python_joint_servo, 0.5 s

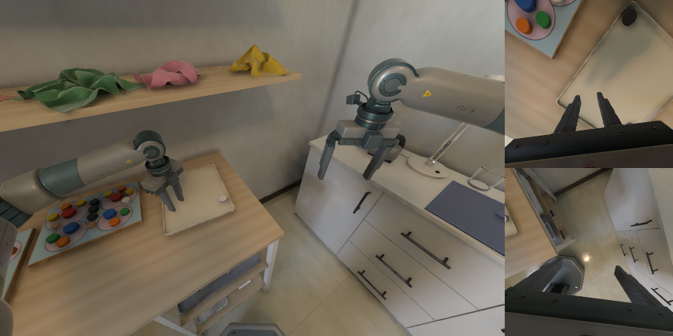R joints 106 53 -88 117 -75 98 -114, 516 -271 240, 0 0 -100, 0 -100 0, 128. L joints 70 53 -70 115 -99 99 -49, 538 297 64, -1 1 -100, 95 -31 -1, 40. Torso joints 630. Base. Camera 140 1 585, 76 1 -65, 1 -100 0
right.servo_j([1.846, 0.918, -1.542, 2.041, -1.310, 1.714, -1.998])
right.gripper.move(0.128)
left.servo_j([1.225, 0.934, -1.222, 2.014, -1.729, 1.724, -0.856])
left.gripper.move(0.040)
torso.move(0.630)
base.move(0.000, 0.000, 0.000)

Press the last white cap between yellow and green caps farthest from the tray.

right.servo_j([1.846, 0.919, -1.541, 2.042, -1.309, 1.714, -1.998])
left.servo_j([1.254, 0.614, -1.246, 1.836, -1.786, 1.769, -0.454])
